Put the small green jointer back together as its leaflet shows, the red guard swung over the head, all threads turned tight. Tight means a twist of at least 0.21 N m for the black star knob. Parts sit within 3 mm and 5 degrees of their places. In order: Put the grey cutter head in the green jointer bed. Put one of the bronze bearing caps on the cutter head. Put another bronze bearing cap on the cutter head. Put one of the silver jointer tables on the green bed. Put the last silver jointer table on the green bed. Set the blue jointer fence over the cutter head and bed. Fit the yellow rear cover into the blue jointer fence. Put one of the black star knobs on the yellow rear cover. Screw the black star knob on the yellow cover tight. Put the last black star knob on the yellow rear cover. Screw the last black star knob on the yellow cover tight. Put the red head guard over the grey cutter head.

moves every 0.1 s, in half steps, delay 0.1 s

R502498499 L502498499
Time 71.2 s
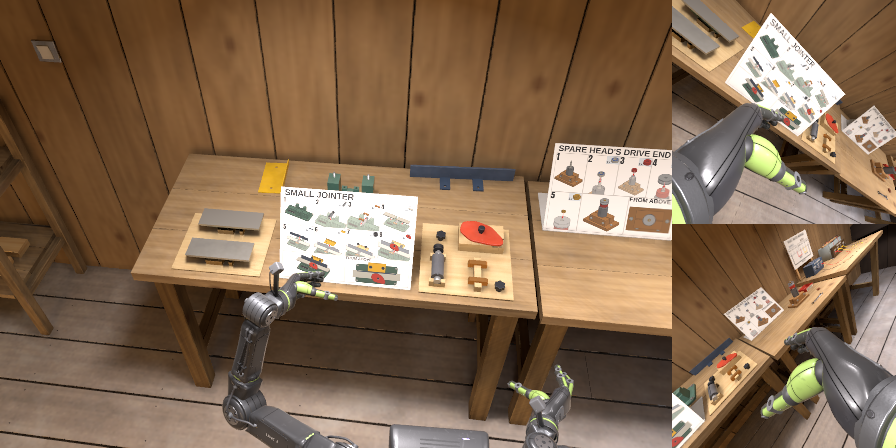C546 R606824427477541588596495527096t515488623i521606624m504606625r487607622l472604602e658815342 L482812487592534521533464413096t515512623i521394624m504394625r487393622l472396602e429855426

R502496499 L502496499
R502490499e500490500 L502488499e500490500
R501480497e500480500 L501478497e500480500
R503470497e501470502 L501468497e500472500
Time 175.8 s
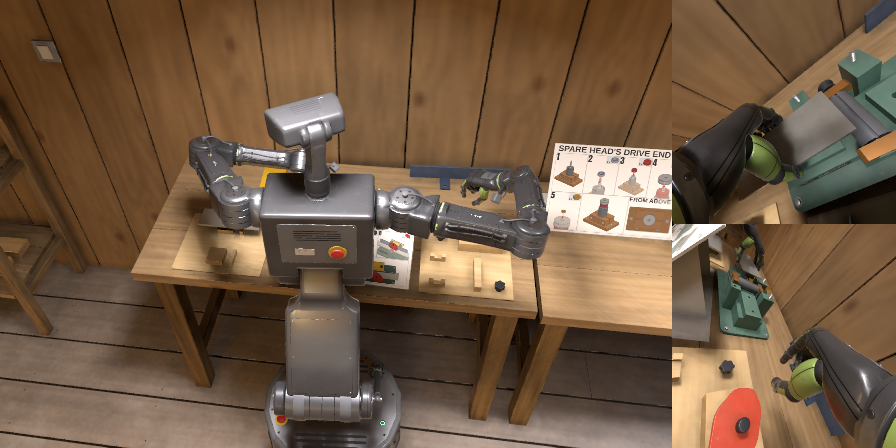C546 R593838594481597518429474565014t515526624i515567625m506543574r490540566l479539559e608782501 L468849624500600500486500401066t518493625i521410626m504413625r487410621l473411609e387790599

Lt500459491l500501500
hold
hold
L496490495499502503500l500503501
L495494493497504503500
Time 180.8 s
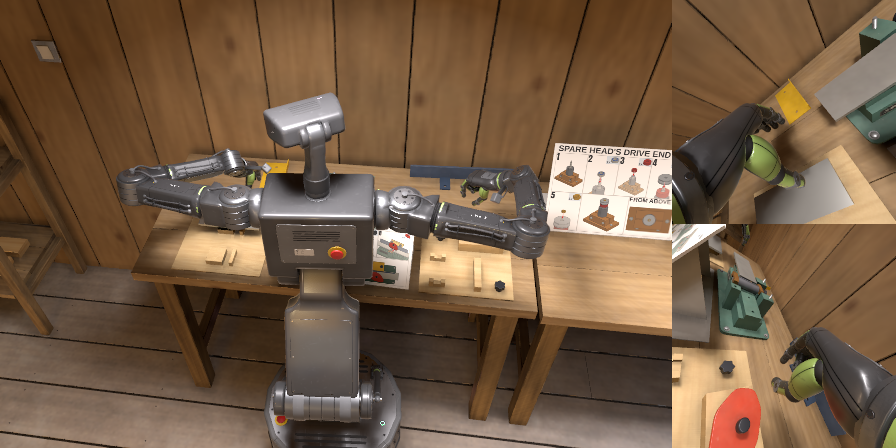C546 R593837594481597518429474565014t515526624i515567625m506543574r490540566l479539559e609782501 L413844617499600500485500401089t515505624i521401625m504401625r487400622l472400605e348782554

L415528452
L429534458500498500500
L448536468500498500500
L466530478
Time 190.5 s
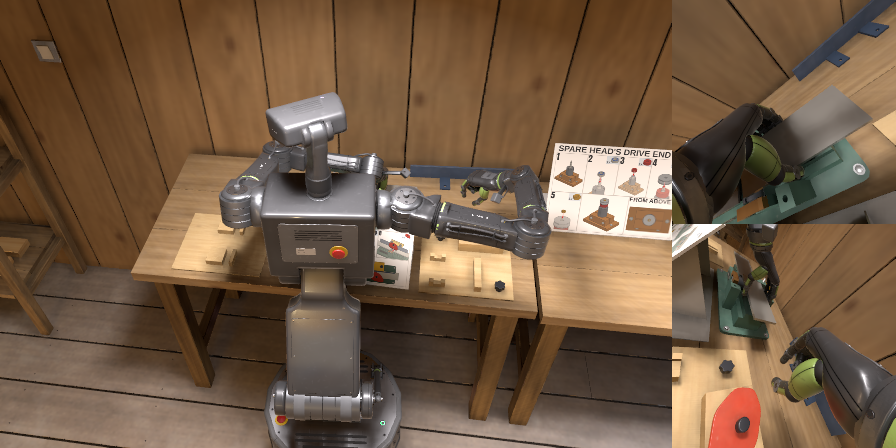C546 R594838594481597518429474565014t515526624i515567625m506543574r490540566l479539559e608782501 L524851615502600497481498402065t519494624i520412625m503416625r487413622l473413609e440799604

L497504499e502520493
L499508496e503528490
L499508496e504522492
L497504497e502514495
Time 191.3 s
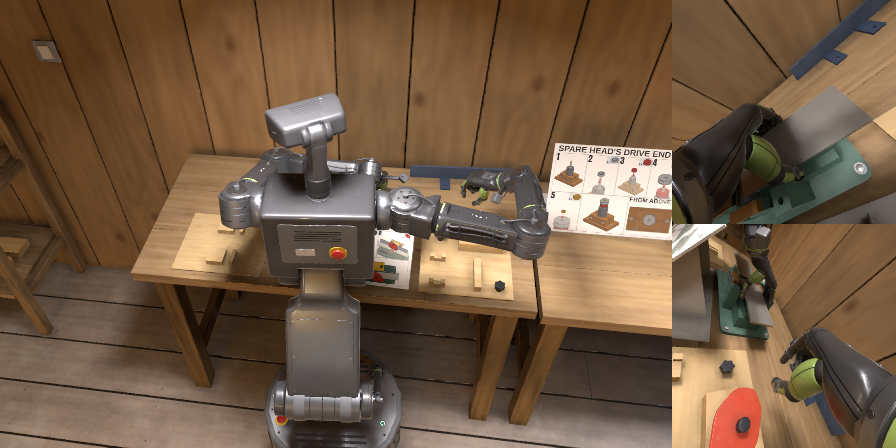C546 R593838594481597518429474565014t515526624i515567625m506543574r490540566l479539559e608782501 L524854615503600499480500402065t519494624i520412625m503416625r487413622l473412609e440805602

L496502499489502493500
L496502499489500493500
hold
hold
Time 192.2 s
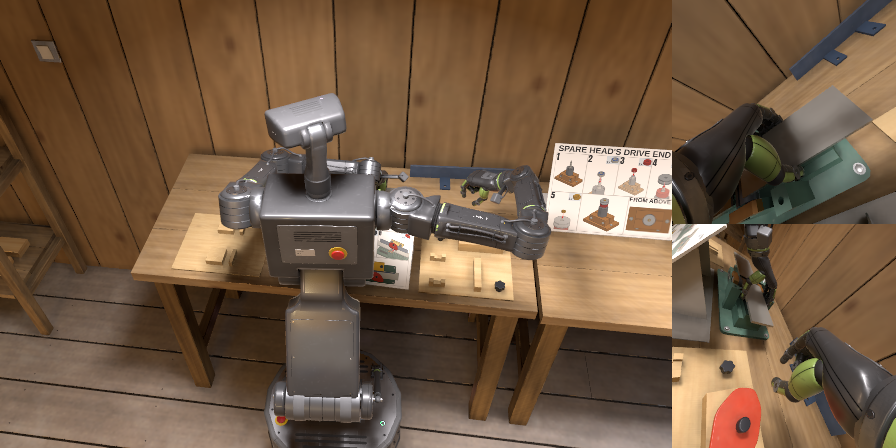C546 R593837594481597518429474565014t515526624i515567625m506543574r490540566l479539559e608782501 L524854615504600498480499402065t518494624i520412625m503416625r487413622l473412609e439805602

L497510499
hold
Lt501459491l500505501
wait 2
L496518499t500478498i500512500m500505499r500503500l500503501
Lt499500500i500500501m500501500r500500501l501500500
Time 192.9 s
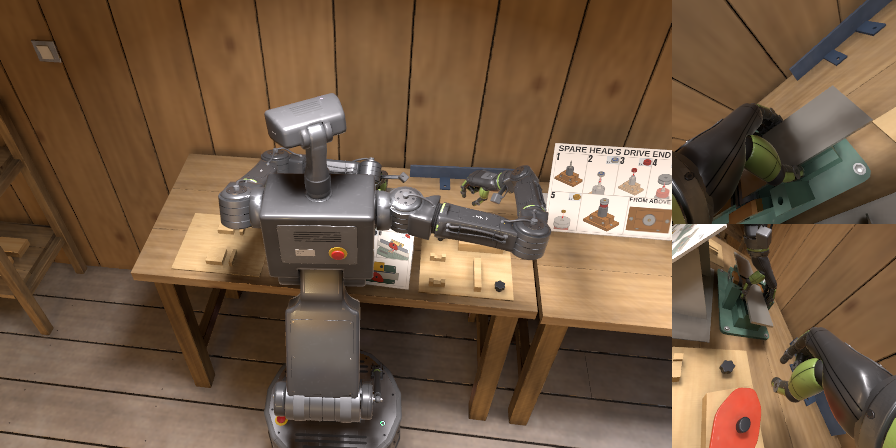C546 R593837594481597518429474565014t515526624i515567625m506543574r490540566l479539559e608782501 L524854615504600499480499402065t519494624i520412625m503416625r487413622l472412608e440805602

L496518499t500502500i500498500m500498500r500498500l500499500
Lt500503500i500496500m500496500r500496500l500494499
Lt500509499i500490499m500490499r500490499l500492498
Lt498513499i500487499m501486499r501488499l500488495
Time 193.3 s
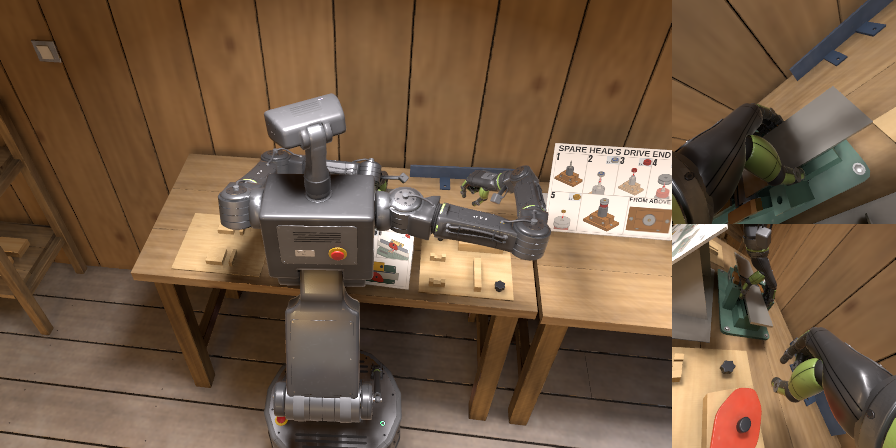C546 R593837594481597518429474565014t515526624i515567625m506543574r490540566l479539559e608782501 L524854615504600499481500402072t518497624i520408625m503411625r487410622l472411609e440806602

Lt497508500i501491500m501487500r501488499l500492496
Lt497502500i501500500m501495500r500497500l500494497
L494512500493502498500t499497501i501505501m500502501l500494497
Lm500504500r500503500
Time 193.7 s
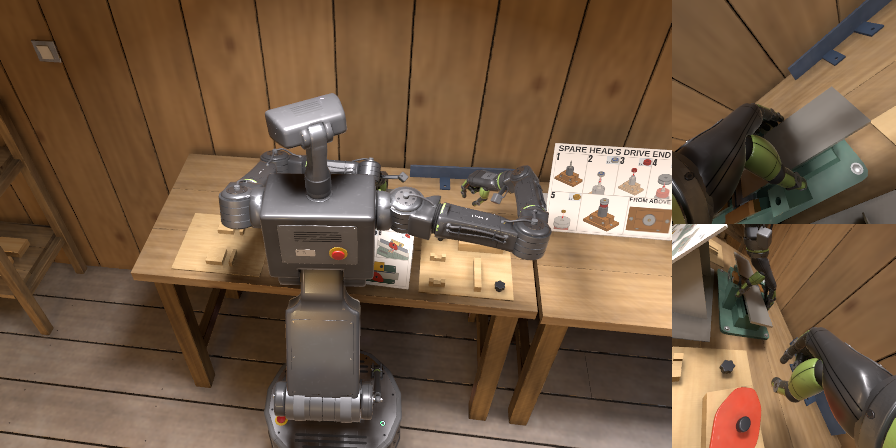C546 R594837594481597518429474565014t515526624i515567625m506543574r490540566l479539559e608782501 L524855615505600497480498402095t516508624i521397625m504397625r488397621l473401605e439806602

Lt500499500i500501500
L494510500r500501500l499499500
Ll499500500
Ll499501501
Ll499501501
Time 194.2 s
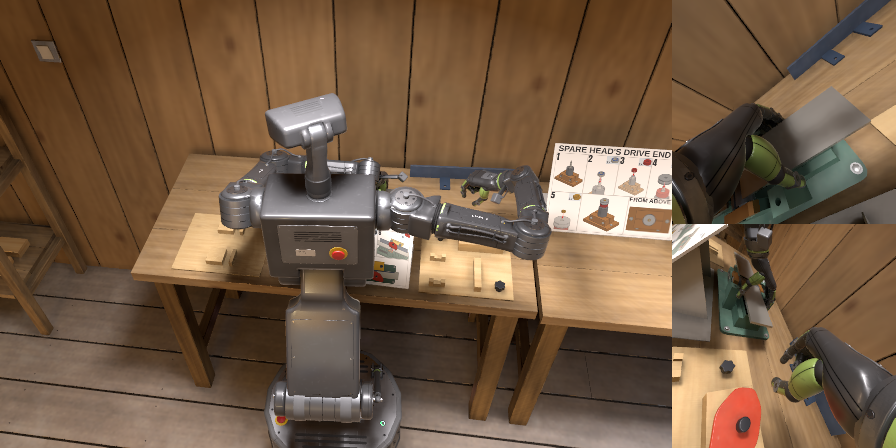C546 R593837594481597518429474565014t515526624i515567625m506543574r490540566l479539559e608782501 L524855615506600496480497402089t516506624i521401625m504402625r487401621l473398603e438806602

R497498503500502500500t500499500i500501500 L494502500l499502501
R499498509499504498500 L494486500e499486504
R498498513499508498500 L493472498496502499500l499502501
R499496520502512499500 L490462497498504501500
R498498524503514497500 L479462495502508499500
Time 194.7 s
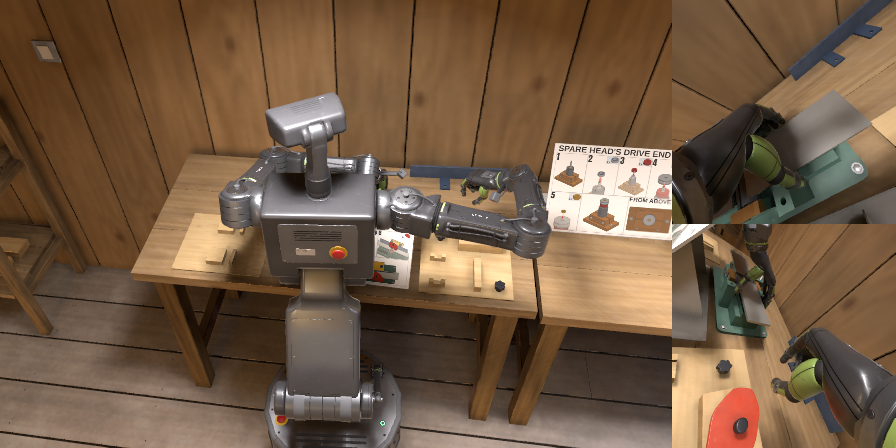C546 R594838596482597518431475568015t515526624i515568625m506543574r490540566l479539559e609782501 L524852616506600495479496402089t516506624i521401625m504402625r487401621l473402606e438804603

R500498530502518495500 L464464496506516500500
R500500540501522496500 L442466500506520500500
R500500551501526496500 L418466502506522500500l500498499
R500504559502528495500 L399468503508524499500e386478503
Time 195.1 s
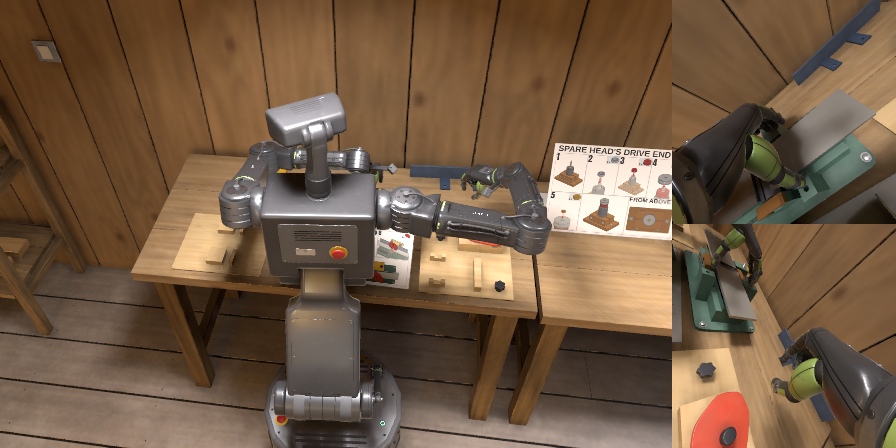C546 R594838604487597521440475576015t515525624i515568625m506543574r490540566l479539559e610781505 L516844616505600498469499405089t516506624i521401625m504402625r487401621l472403606e429800605

R503506567502528495500 L387472501508522497500e376472492
R505506573502528493500 L385476499506520498500
R505508577502528493500 L383480500506518498500
R505510579502526495500 L384482502506518498500
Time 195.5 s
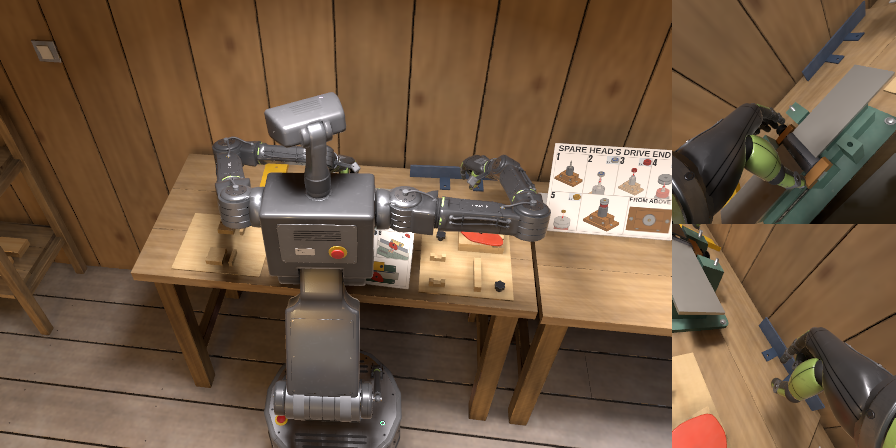C546 R596840619496597524457477587015t515525624i515568625m506543574r490540566l479539559e611780515 L492838617507600502453505412089t516506624i521401625m504401625r487401621l473402606e400796603

R505512579502524495500 L382484503504516501500
R507512576501524496500 L382486503504516499500e376468416
R507514576501524496500 L382488503504516499500
R507516578500522494500 L381490501506516498500
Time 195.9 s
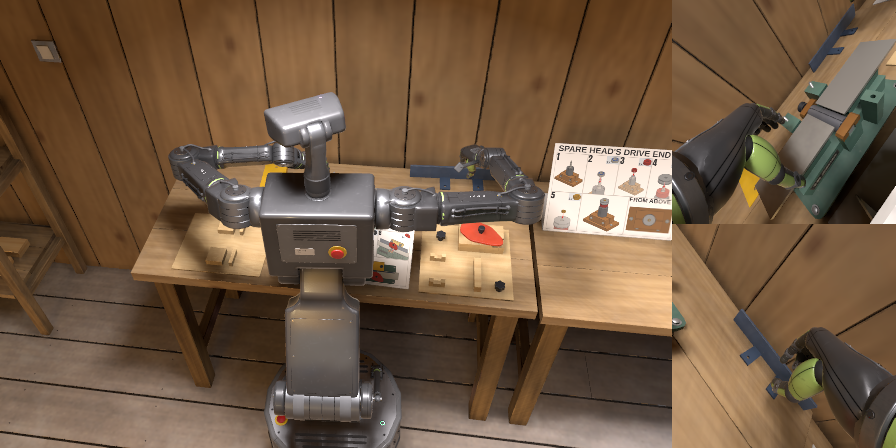C546 R597843637503597524473477594015t515525624i515568625m506543574r490540566l479539559e612781531 L467835618509599506442510419089t516506624i521401625m504401625r487401621l473402606e371791588

R509518578500522494500 L381490501506516498500
R510522573500524494500e479506578 L380494503504516499500
R508524567500524494500 L378496504503516497500
R507524559500524494500 L380496503505516496500
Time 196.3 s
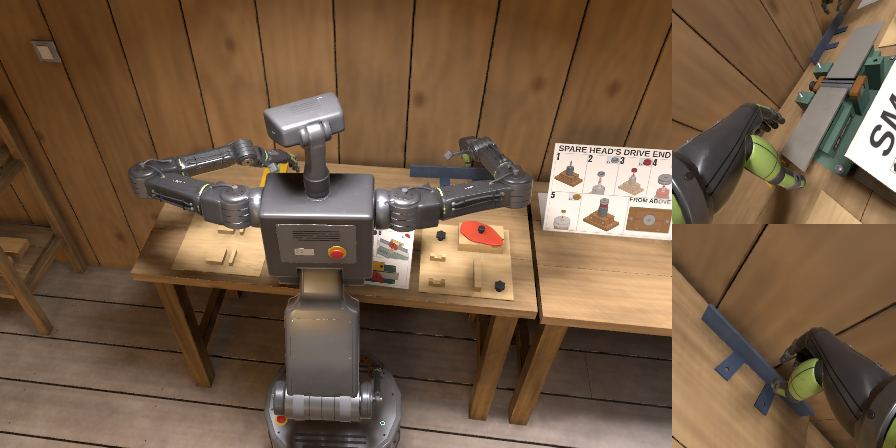C546 R599848654510597523488479597015t515525624i515568625m506543574r490540566l479539559e608783548 L441833618511599508433513427089t516506624i521401625m504401625r487401621l473402606e351784562

R506526547500522494500 L380498503506518498500
R506524534501518496500 L384502502506520498500
R506522521501516496500 L390506502505522496500
R503516514501514496500 L403510501507524495500
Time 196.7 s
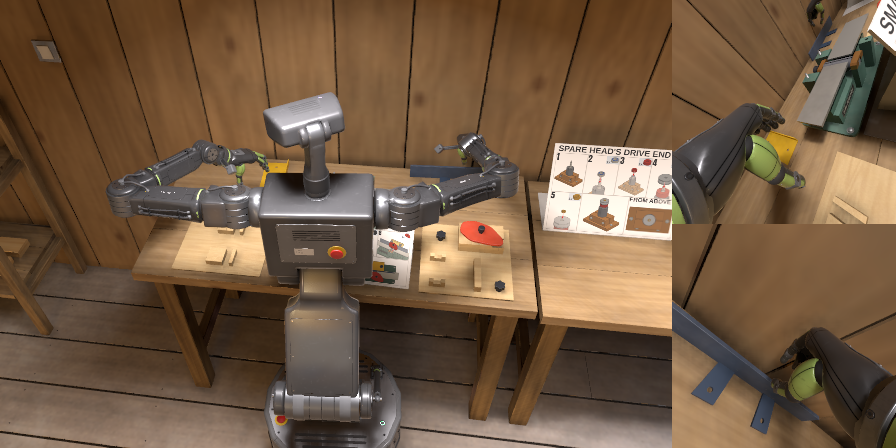C546 R600854665516597520503479598015t515525624i515568625m506543574r490540566l479539559e603787560 L415833620515598510424518437089t516506624i521401625m504401625r487401621l473402606e344780540

R502512510499510498500 L423514500506524494500
R502506506499506498500 L447514500504522494500
L468512499505516496500
L482508498504510499500
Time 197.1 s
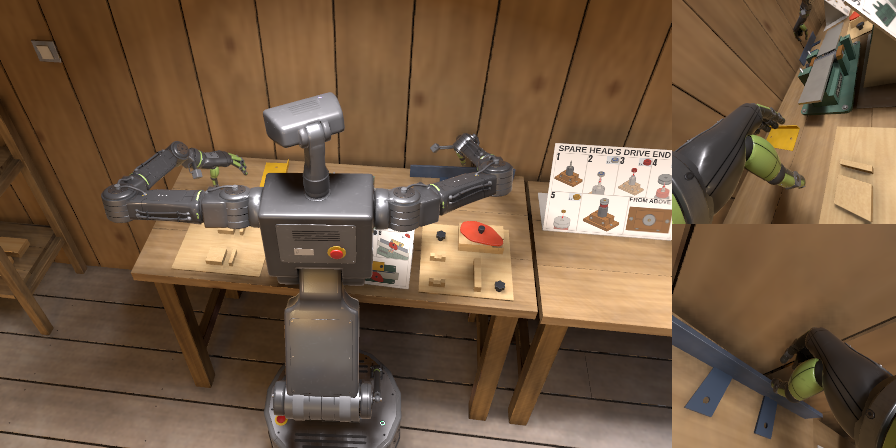C546 R601857668519596518510480597015t515525624i515568625m506543574r490540566l479539559e601789564 L397836620522597511416525452089t516506624i521401625m504401625r487401621l473402606e344779536

L492502496
hold
hold
hold
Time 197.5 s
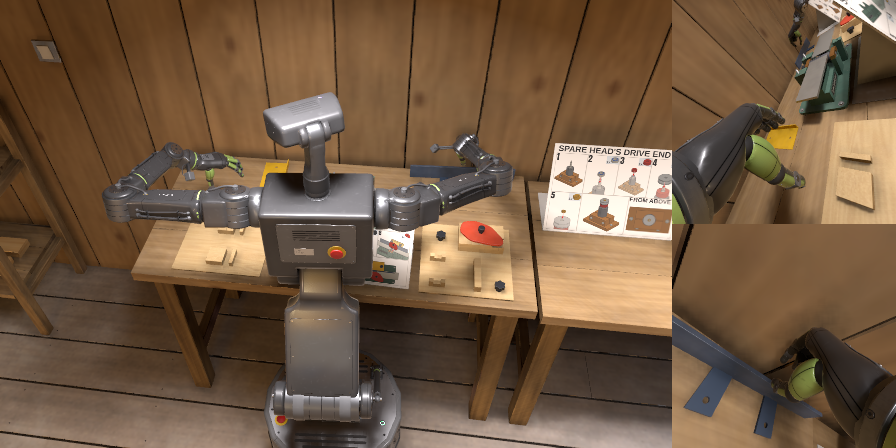C546 R601857668520596518510479597015t515525624i515568625m506543574r490540566l479539559e601789564 L395837620523597512414526456089t516506624i521401625m504401625r487401621l473402606e344780536

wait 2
R501498497 L504498499
hold
R502498495
hold
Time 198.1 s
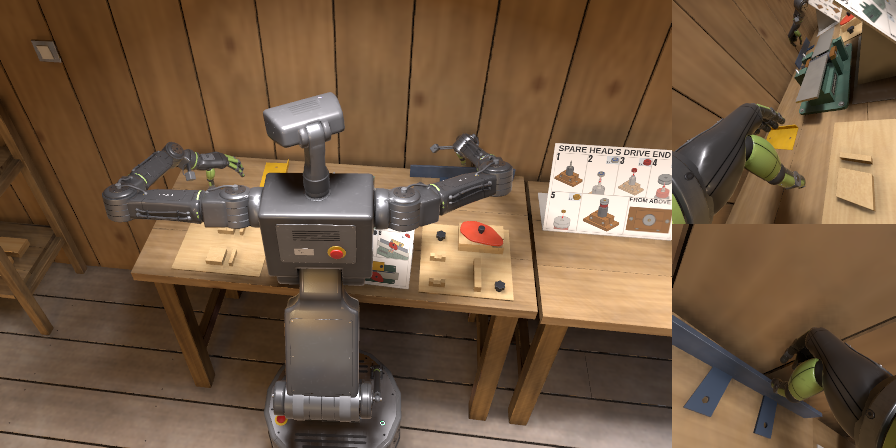C546 R601857668520596518510479597015t515525624i515568625m506543574r490540566l479539559e601789564 L395837621523597512414526456089t516506624i521401625m504401625r487401621l473402606e344780536

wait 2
Rt500497501i500505501m500500503
Rt500486502i500515502m499504520r499498510l500500502
Rt500473501i502527501m498525542r498508536l501500523
Rt500470499i503528499m498549546r497543554l498520545
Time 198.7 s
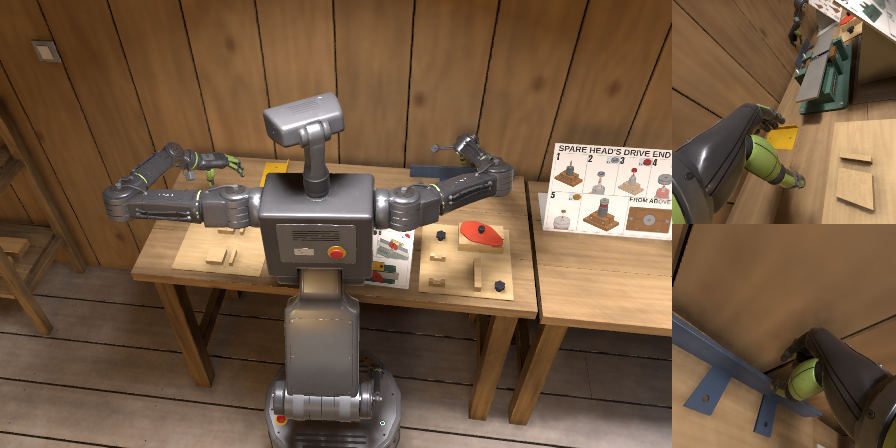C546 R601857667520596518510479597022t515522625i516574627m506543580r490539568l478539560e601789564 L395837620523597512414526456089t516506624i521401625m504401625r487401621l473402606e344780536

Rt500475497i504520498m499557530r498560544l492555543
Ri504512497m500536509r499554519l492560522
Ri503512497m500519500r501527502l495545498
Ri503511496m499522497r500514498l500517494
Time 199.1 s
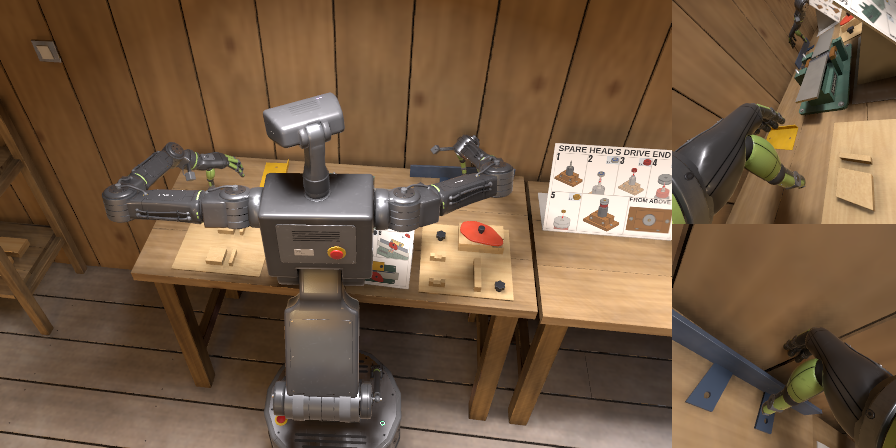C546 R601858666520596518510480597090t515490624i519598626m505591627r488592624l472585610e601789563 L395837620523597512414526456089t516506624i521401625m504401625r487401621l473402606e344780536

Ri503512496m499524497l500508496
R497492510i503512496m499526495r500508498l501503498
Ri503511496m499525494r499507498l500502499
Ri503511496m498525493r499506498
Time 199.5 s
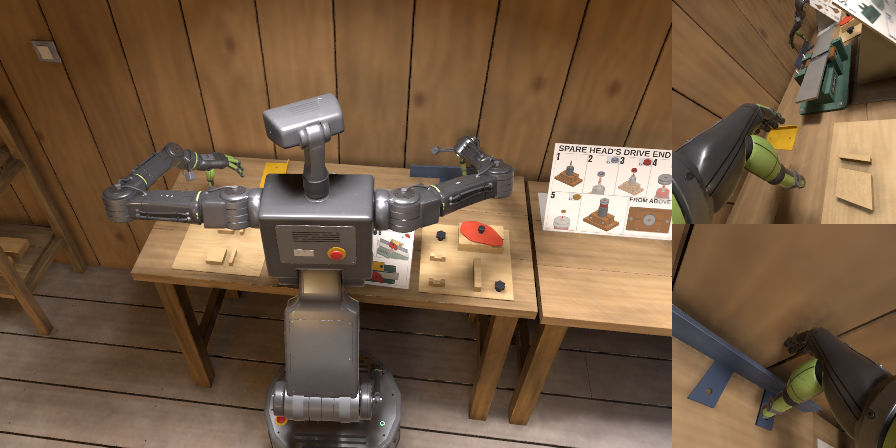C546 R602858665520596517511480597096t515488623i521603625m505598627r488604622l472603603e601789563 L395837620523597512414526456089t516506624i521401625m504401625r487401621l473402606e344780537

Rm498525493r499506498
Ri502511496m498525492
Rm498526491
Rm497526491
Rt500503501i502504498m498515494r499499500l500498501
R497488522t500512501i500490501m499496498r500488500l501491505
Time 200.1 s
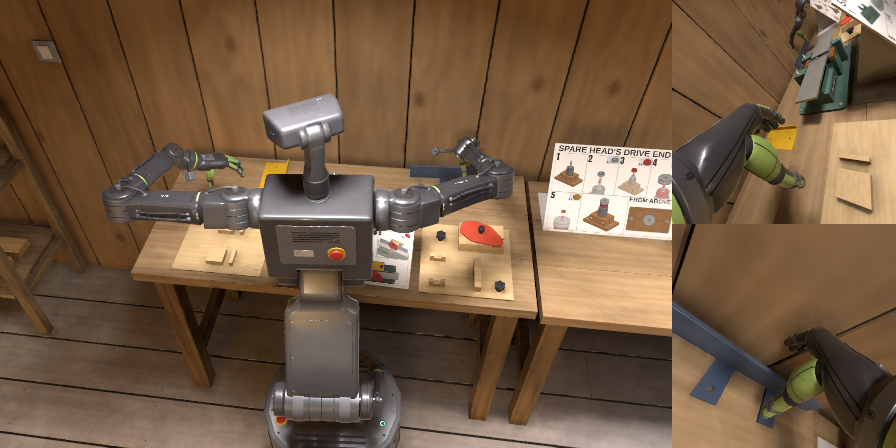C546 R601858664520596517511481598096t515488623i521606624m505602627r488607621l472604602e601790563 L395837620523597512414526456089t516506624i521401625m504401625r487401621l473402606e344780537

R497490522t500511501i500488501m499493498r500487500
R497496516t500513500i500489500m499490499r500488500
R497504510501498502500t500511500i500490500m500488500r500488500l500492503
R498508507t500513500i500489500m500488500r500488500l500492503
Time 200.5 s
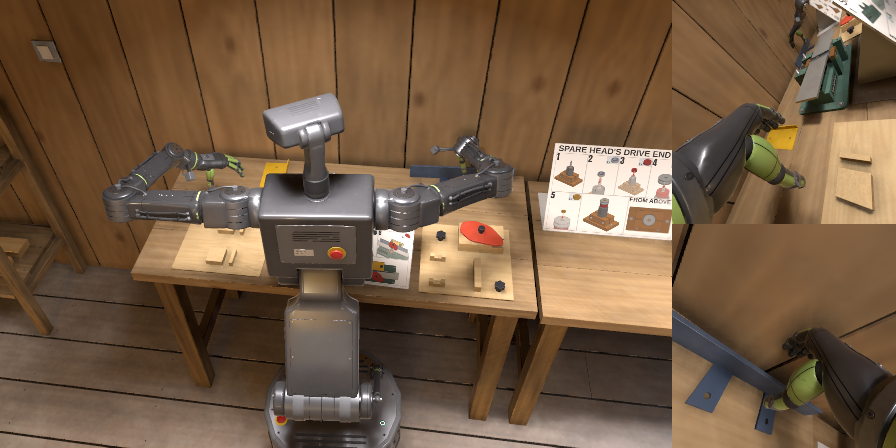C546 R601858666520596519510479597075t515500624i521593626m504588626r488594621l473596607e601790563 L395837620523597512414526456089t516506624i521401625m504401625r487401621l473402606e344780536

R498514505t500513500i500489500m501488500r500488500l500490502
R501514502t500511500i500489500r500488500l500486501
R499512498500498500500t500510500i500488500m500495500r500488500
R499512498t500509500i500488500m500496500r500490500l500490499
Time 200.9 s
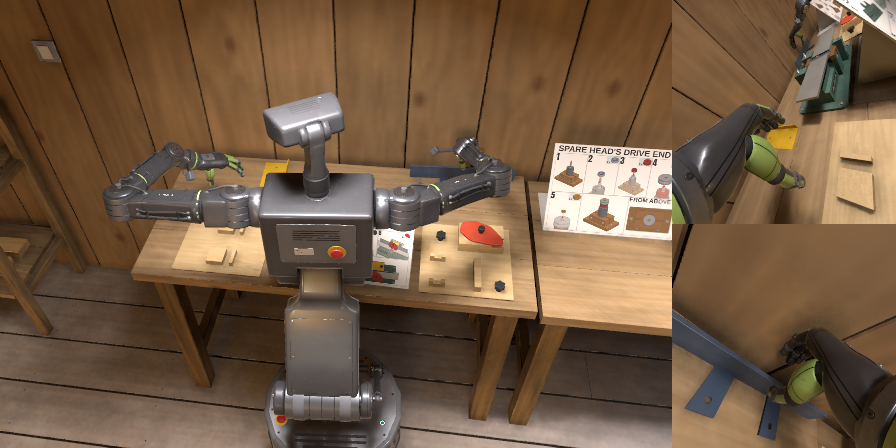C546 R601860668519596519510479597046t515515624i521580626m504572625r487579622l473583610e600791565 L395837621523597512414526456089t516506624i521401625m504401625r487401621l473402606e344780536

R499514498t501500500i500499500m500498500l500493499
R499514498t501506499i500497499m500496499l500495500
R499514498t500501500i500498500m500499500
R499512498t500507499i500493499m500498499
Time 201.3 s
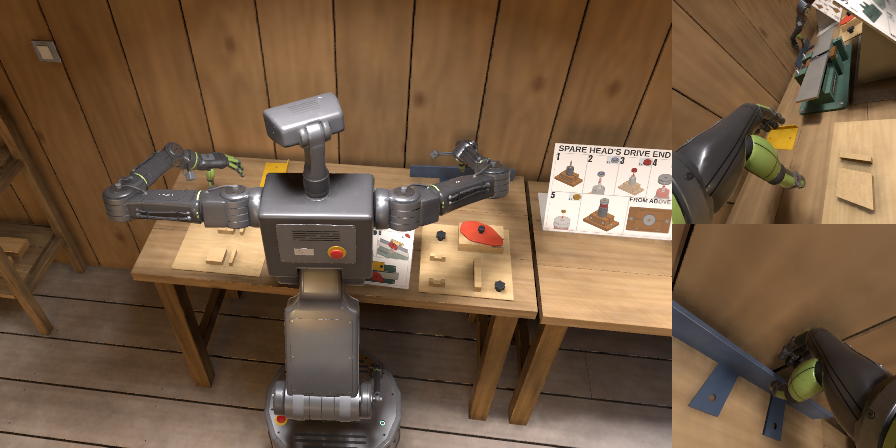C546 R601864668519596519509479597034t515521624i521572626m504569625r488569622l472572609e599793565 L395837620523597512414526456089t516506624i521401625m504401625r487401621l473402606e344780536

R499510498500498500500t499500500i500499500m500501500
R501510497t500504500i500498500m500499500
R501510497t500500501i500501501m500501501
R499508498t500504500i500498500m500499500
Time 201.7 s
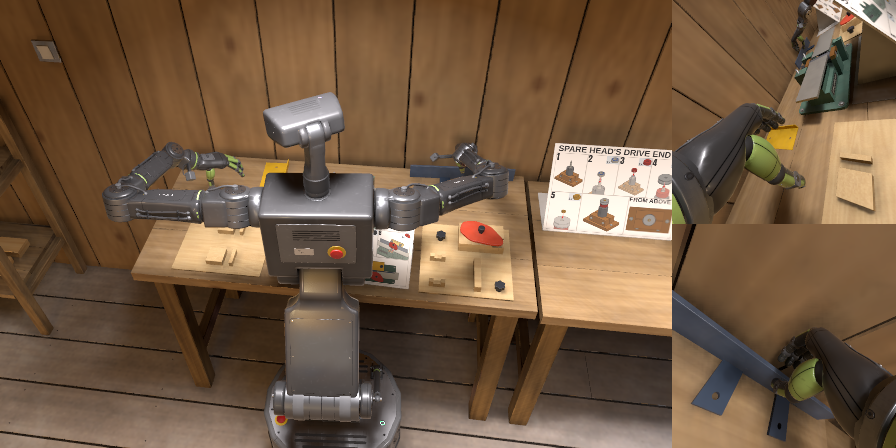C546 R601867668519596519508479597028t515525624i521568625m504568625r488569622l472571609e599794566 L395837621523597512414526456089t516506624i521401625m504401625r487401621l473402606e344780536

R500506500t500499500i500501500m500501500
R500508500
R499508498
R501506497
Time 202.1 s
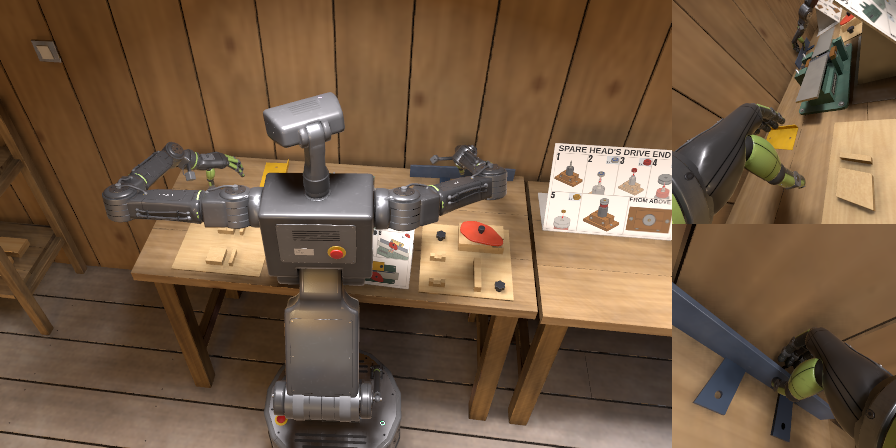C546 R601869668519596519508479597027t515526624i521568625m504568625r488569622l472571609e598795566 L395837620523597512414526456089t516506624i521401625m504401625r487401621l473402606e344780536

R501506497
R501506497
R499504498
hold
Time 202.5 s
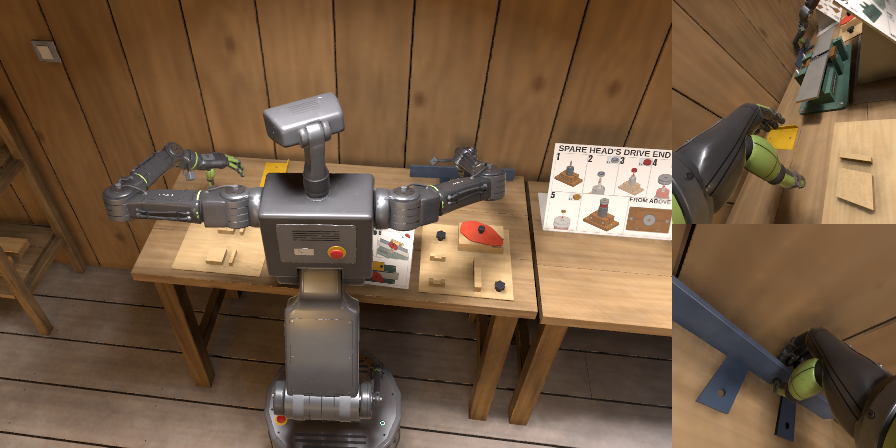C546 R601871668519596519508479597028t515525624i521569625m504569625r488569622l472571609e598796567 L395837620523597512414526456089t516506624i521401625m504401625r487401621l473402606e344780536

hold
R503500490
R505502485500502500500
R505502490
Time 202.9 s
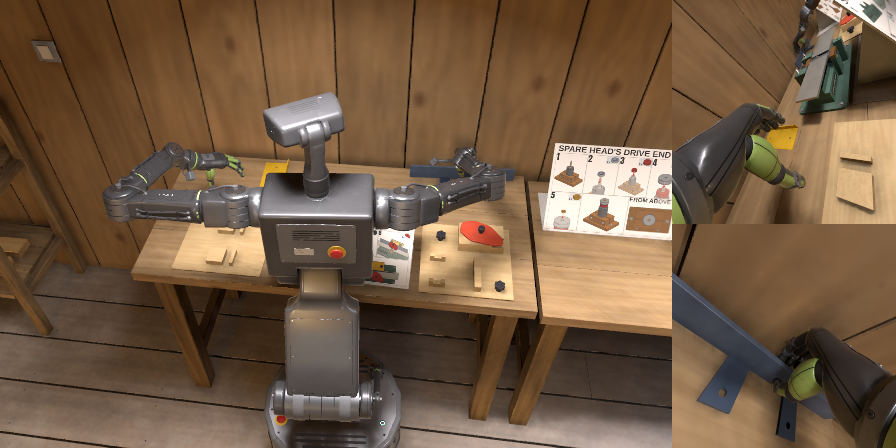C546 R601872667519596519508479597028t515525624i521569625m504569625r488569622l472571609e598797565 L395837621523597512414526456089t516506624i521401625m504401625r487401621l473402606e344780536

hold
hold
hold
Rt500505500i500495500m500495500r500495500l500495500
hold
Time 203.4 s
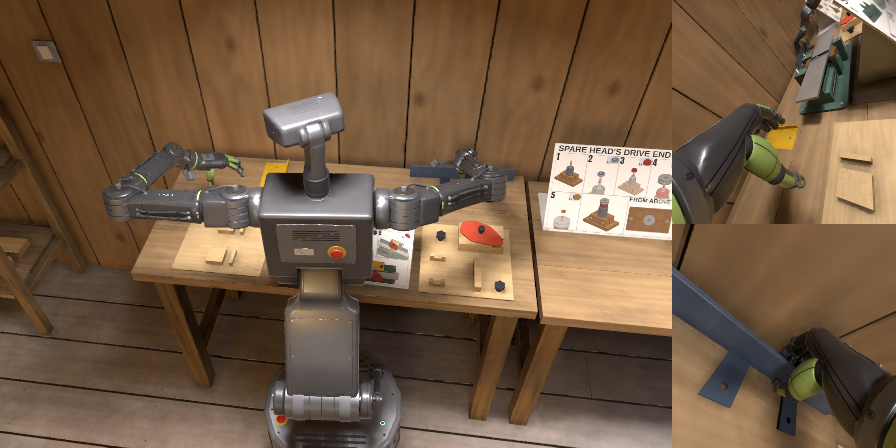C546 R602872666519596519509479597028t515525624i521569625m504569625r488569622l472571609e598797565 L395837621523597512414526456089t516506624i521401625m504401625r487401621l473402606e344780536

Ri500495500m500495500r500495500l500495500
Rt500504500i500494500m500495500r500495500l500494500
Rt500503500i500495500m500495500r500495500l500494500
Rt500503500i500494500m500495500r500495500l500494500
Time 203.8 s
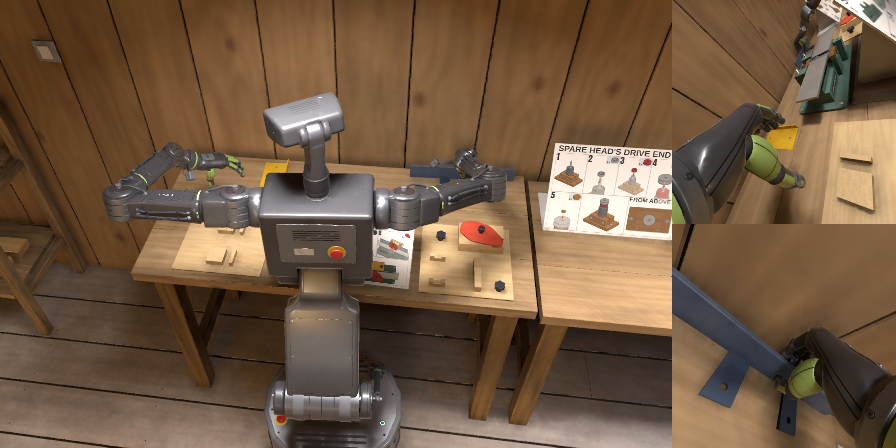C546 R602872666519596519509479597017t515531624i521563626m504563625r488563622l472565609e598797565 L395837620523597512414526456089t516506624i521401625m504401625r487401621l473402606e344780536

Rt500504500i500494500m500495500r500495500l500494500
Rt500504500i500494500m500495500r500495500l500494500
Rt500504500i500494500m500495500r500495500l501499499
Rt500499500m500495500r500499500
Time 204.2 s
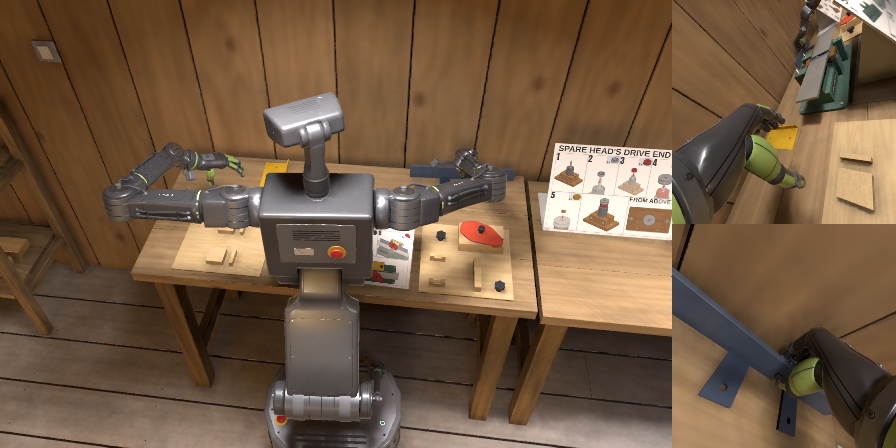C546 R601872667519596519509479597007t515534624i521556626m504556626r487557622l472559610e598797565 L395837621523597512414526456089t516506624i521401625m504401625r487401621l473402606e344780536

Rt500508498i500495498m500498499r500498499l501497499
Rt502522492i499488495m500495497r501496498l500499500
Rt504535484i498482491m501492495r501495498
Rt505536481i498480490m501490494r501494498l500497499
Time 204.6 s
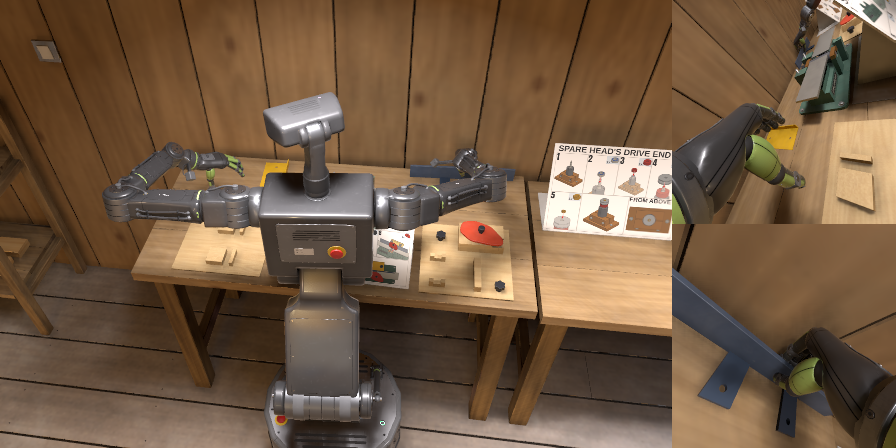C546 R601872667519596519509479597004t515535624i521553626m504555626r487556622l472558609e598797565 L395837621523597512414526456089t516506624i521401625m504401625r487401621l473402606e344780536

Rt505536481i497479489m501489494
hold
hold
Ri498478490r501493497
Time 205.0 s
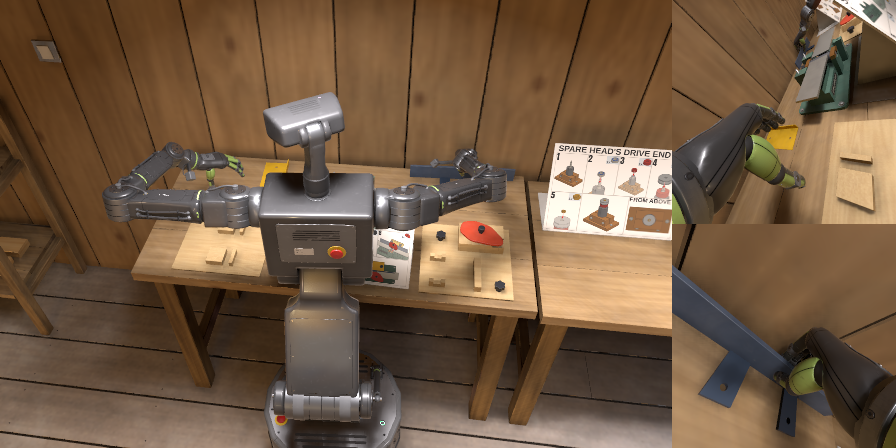C546 R601872667519596519508479597002t515537624i520554626m505555625r488556622l472559609e598797565 L395837621523597512414526456089t516506624i521401625m504401625r487401621l473402606e344780536

hold
R499498492
R499498485
R497498475
R495496463
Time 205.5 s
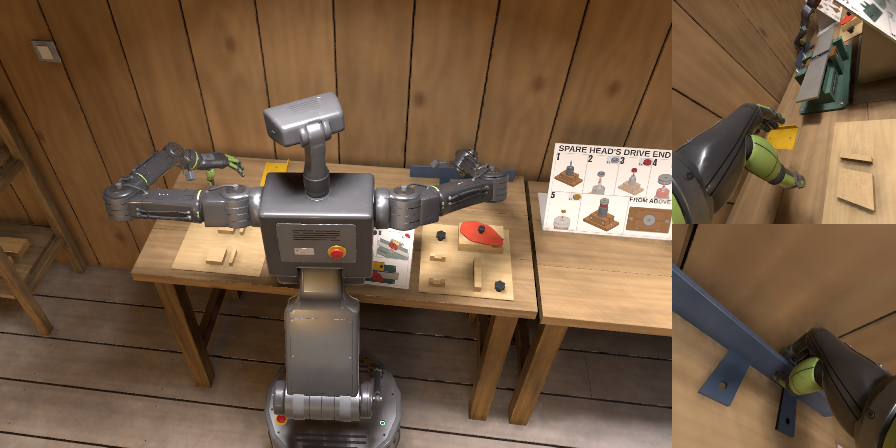C546 R601872665519596519508479597002t516538624i523554626m505555625r488556622l472558609e599797564 L395837621523597512414526456089t516506624i521401625m504401625r487401621l473402606e344780536

R494496455t505534482i496476488m500488494e518494472
R494496455e517490470
R494496462
R495494470
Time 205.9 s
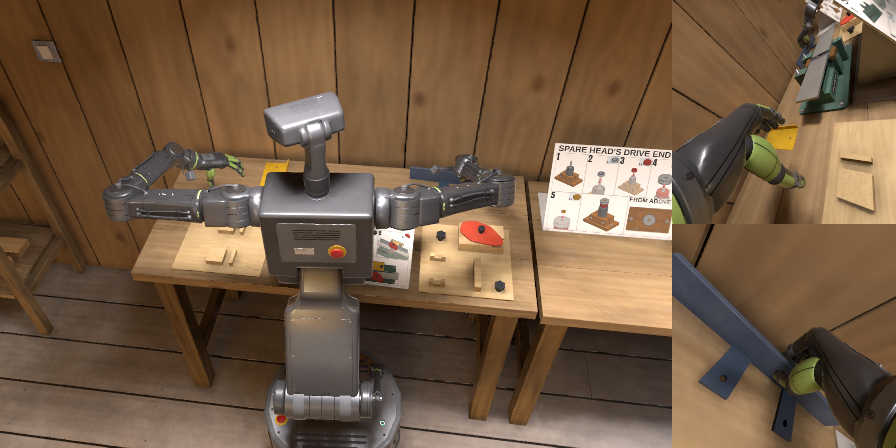C546 R600872657519596519509479597001t517538624i522555627m503554625r488554621l472556609e603795558 L395837621523597512414526456089t516506624i521401625m504401625r487401621l473402606e344779536

R497494480
R498494488t503534483i497474487r500497499
hold
hold
